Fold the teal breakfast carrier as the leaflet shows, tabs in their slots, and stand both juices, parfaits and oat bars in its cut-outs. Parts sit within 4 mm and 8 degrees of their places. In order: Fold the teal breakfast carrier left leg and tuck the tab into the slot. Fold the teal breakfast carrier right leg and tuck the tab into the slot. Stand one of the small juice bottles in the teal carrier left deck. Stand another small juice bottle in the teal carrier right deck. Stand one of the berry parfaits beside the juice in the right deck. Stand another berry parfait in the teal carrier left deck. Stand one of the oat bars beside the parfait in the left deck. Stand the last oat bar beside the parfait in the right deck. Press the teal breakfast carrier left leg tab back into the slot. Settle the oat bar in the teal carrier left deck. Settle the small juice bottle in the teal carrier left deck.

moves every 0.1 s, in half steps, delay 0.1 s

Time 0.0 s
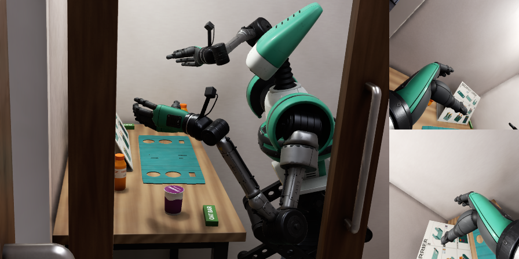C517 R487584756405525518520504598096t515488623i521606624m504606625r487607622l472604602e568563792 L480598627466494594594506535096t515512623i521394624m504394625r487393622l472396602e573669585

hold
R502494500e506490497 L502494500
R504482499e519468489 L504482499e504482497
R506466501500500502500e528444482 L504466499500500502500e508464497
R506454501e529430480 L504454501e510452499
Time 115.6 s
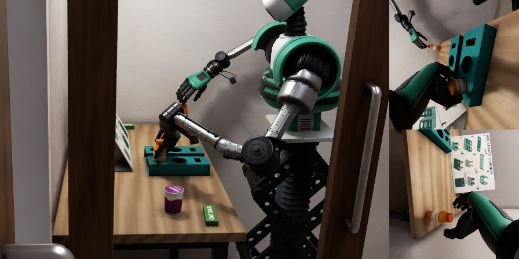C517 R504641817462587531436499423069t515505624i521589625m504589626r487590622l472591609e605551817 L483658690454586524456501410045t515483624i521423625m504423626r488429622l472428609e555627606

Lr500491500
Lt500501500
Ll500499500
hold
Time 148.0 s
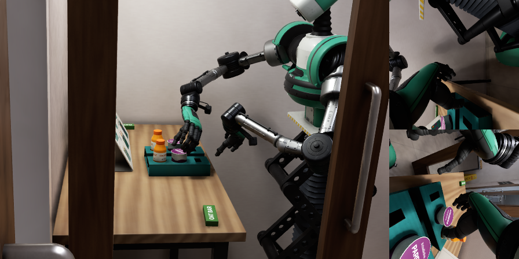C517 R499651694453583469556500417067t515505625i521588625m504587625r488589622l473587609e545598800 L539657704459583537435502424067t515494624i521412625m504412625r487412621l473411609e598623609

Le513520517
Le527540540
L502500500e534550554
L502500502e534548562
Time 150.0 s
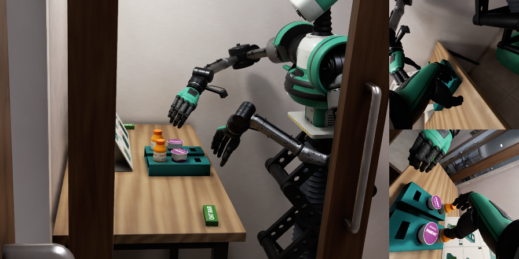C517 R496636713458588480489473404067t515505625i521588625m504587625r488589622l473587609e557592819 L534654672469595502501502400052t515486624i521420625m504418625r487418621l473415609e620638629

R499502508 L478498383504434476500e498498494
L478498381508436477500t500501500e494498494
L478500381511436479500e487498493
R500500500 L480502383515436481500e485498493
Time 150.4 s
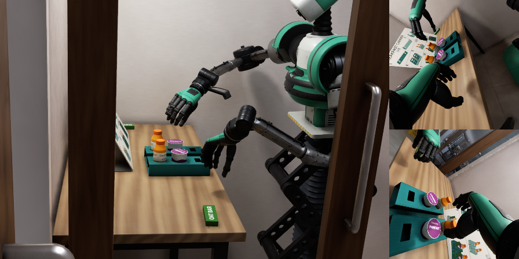C517 R495637716457588480473466410067t515505625i521588625m504587625r488589622l473587609e561594821 L530654646488599495548502412054t515488624i521419625m504419625r487418621l472416609e620638628

L480502387517436483500e481498493
L483504391517436485500e480498497
L483506395519434487500
L483510393521434491500
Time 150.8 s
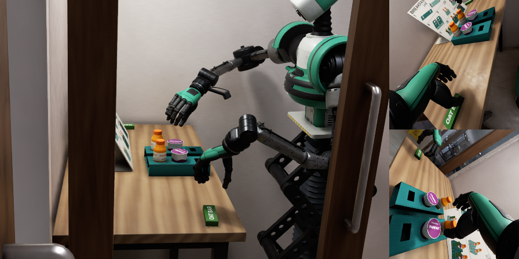C517 R495637716457588480473467410067t515505625i521588625m504587625r488589622l473587609e561594821 L526655622502600506584501445054t515488624i521419625m504419625r487418621l472416609e616637627

L483516393522438493500
L488520413520444497500
L492524438516452499500
L496516468508470499500
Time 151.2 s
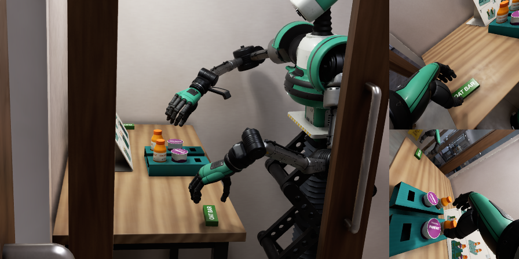C517 R495637716457588480473467410067t515505625i521588625m504587625r488589622l473587609e561594821 L522658601502597524599500489054t515488624i521419625m504419625r487418621l472416609e612637626

hold
hold
hold
hold
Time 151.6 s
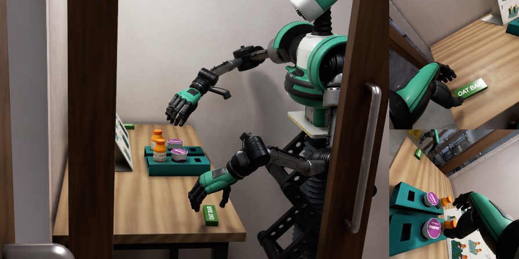C517 R495637716457588480473467410067t515505625i521588625m504587625r488589622l473587609e561594821 L522660597499596528600500502054t515488624i521419625m504419625r487418621l472416609e611637627

L500500500t500503501i499496501m500504498r500502500
Lt500510501i497491501m500521488r501515495l501507500
Lt500516500i495483500m501534469r502536477l504529493
Lt500518498i495484498m502530461r502538458l507543473
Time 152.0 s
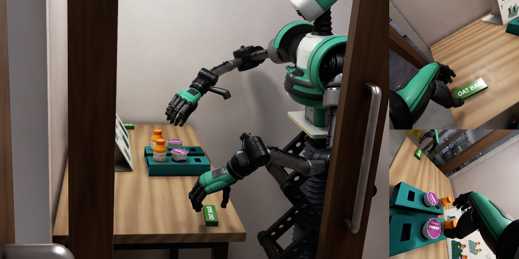C517 R495637716457588480473467410067t515505625i521588625m504587625r488589622l473587609e561594821 L522660597499596527600500502057t515494625i519411626m504434617r488428618l473422609e611637627

Lt500514498m502515464r500524457l505533457
Lt500509498i498493498r501507471l502514463
Lr501500490l500501479
Lm500500497r501500497
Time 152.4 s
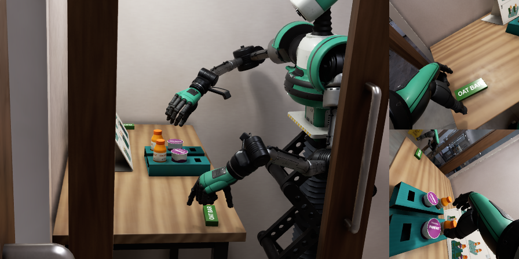C517 R495637716457588480473467410067t515505625i521588625m504587625r488589622l473587609e561594821 L522660597499596527600500502070t515511623i515395624m506457576r490460570l478462565e611637627

Lr500500498l500499497
Lt500498501i500502501l501500498
Lr500500497
Lt500496501i500503501
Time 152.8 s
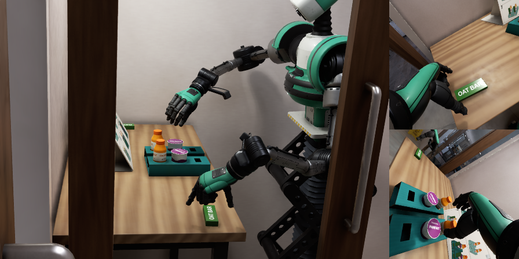C517 R495637716457588480473467410067t515505625i521588625m504587625r488589622l473587609e561594821 L522660597499596527600500502070t515511623i515396624m506457574r490460568l479461560e611637627

L502500500500498500500t500494502i500502501
Lt500498500
L502500500t500498501i500501501
L502500498t500493502i500507502m500500499r500499498l500500499
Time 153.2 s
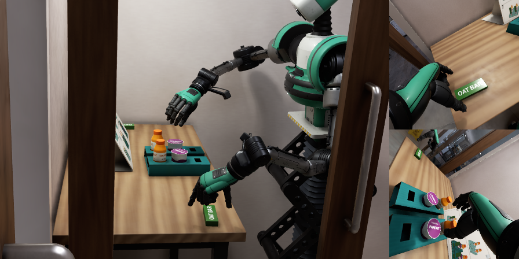C517 R495637716457588480473467410067t515505625i521588625m504587625r488589622l473587609e561594821 L522660597499596527600500503064t515507624i515399625m506457574r490460566l479461560e612637627

Lt500497500i500503500m500500501r500499500l499500500
L504500500502498500500t500493499i500506499m500500501l500500501
L506502500t500493499i500506499r500500501l500500501
L506510500500498500500t500491499
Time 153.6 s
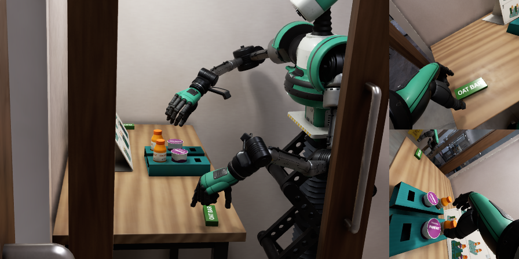C517 R495637716457588480473467410067t515505625i521588625m504587625r488589622l473587609e561594821 L522661597499596528600500504053t515500625i515407627m506457575r490459566l479461560e612637627

L504532502500496500500t500489500i500508500
L504548504t500489500i500510500
L502548506t500496500i500510500
L500536506t500497500i500503500
